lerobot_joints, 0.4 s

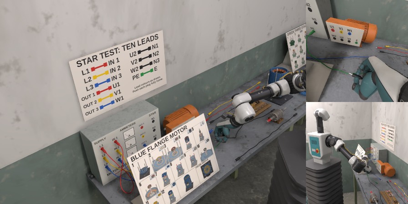R joints -21 59 120 -155 65 -81, 349 -330 62, 24 33 -91, 53 -83 -17, 0, tips 18 35 106, 19 55 108, 6 45 62, -10 44 55, -22 42 50. Torso joints 448. Base. Camera 456 801 1004, 16 -84 -52, -99 -13 -9
{"j1.pos": -20.8, "j2.pos": 59.2, "j3.pos": 119.8, "j4.pos": -154.7, "j5.pos": 65.4, "j6.pos": -80.8, "grip.pos": 0, "thumb_x.pos": 17.7, "thumb_y.pos": 35.4, "thumb_z.pos": 105.8, "index_x.pos": 18.7, "index_y.pos": 54.5, "index_z.pos": 107.8, "middle_x.pos": 6.5, "middle_y.pos": 45.2, "middle_z.pos": 61.7, "ring_x.pos": -10.0, "ring_y.pos": 43.7, "ring_z.pos": 55.1, "little_x.pos": -22.0, "little_y.pos": 42.3, "little_z.pos": 50.0, "t1.pos": 448.2, "forward.pos": 0.0, "left.pos": 0.0, "turn_left.pos": 0.0}

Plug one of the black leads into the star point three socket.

{"j1.pos": -15.9, "j2.pos": 59.6, "j3.pos": 118.7, "j4.pos": -151.9, "j5.pos": 75.3, "j6.pos": -66.8, "grip.pos": 0, "thumb_x.pos": 18.7, "thumb_y.pos": 43.7, "thumb_z.pos": 101.6, "index_x.pos": 20.0, "index_y.pos": 46.4, "index_z.pos": 102.8, "middle_x.pos": 6.5, "middle_y.pos": 44.8, "middle_z.pos": 62.2, "ring_x.pos": -10.4, "ring_y.pos": 43.1, "ring_z.pos": 55.2, "little_x.pos": -21.4, "little_y.pos": 41.4, "little_z.pos": 50.6, "t1.pos": 448.2, "forward.pos": -0.2, "left.pos": 0.0, "turn_left.pos": 0.0}
